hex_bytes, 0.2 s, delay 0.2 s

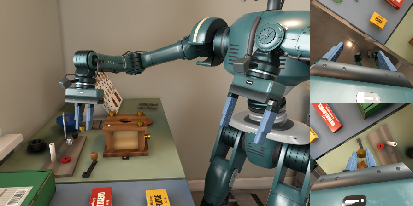R -228 283 715, -6 97 -22, -98 -1 22, 25. L 197 212 513, -29 95 -12, -39 0 92, 102. Base. Camera 444, 0 28 96, 100 0 0

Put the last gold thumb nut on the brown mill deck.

6637017B88F07F0429DCA800800800800800800138800800800
